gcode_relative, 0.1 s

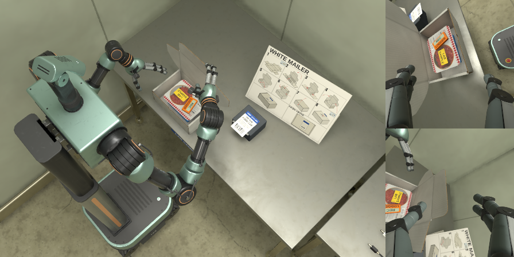R 521 -118 1208, 54 77 -35, 58 -4 81, 90, tips 0 -54 146, 12 53 147, -12 53 147. L 420 127 999, 33 -47 -82, -81 29 -50, 126, tips 0 75 145, 12 -74 147, -12 -74 147. Base. Camera -47 -760 2672, 24 32 -92, 74 -67 -4

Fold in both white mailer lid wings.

T1 G91 G1 X0.1 Y-1.4 Z-0.2 A0.0 B0.0 C0.0 S90.2
T2 G91 G1 X0.1 Y-1.2 Z0.1
M100 (base) 0.1 -0.4 0.0
